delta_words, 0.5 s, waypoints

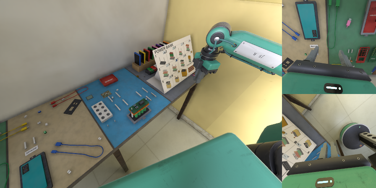R 284 346 427, 0 100 0, 20 0 -98, 11. L -567 417 62, 0 100 1, -87 0 -49, 70. Base. Camera 559, 0 73 69, 100 0 0

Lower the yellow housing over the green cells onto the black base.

R right 0 L left 111 down 2 near 60 ccw 15 B500500500
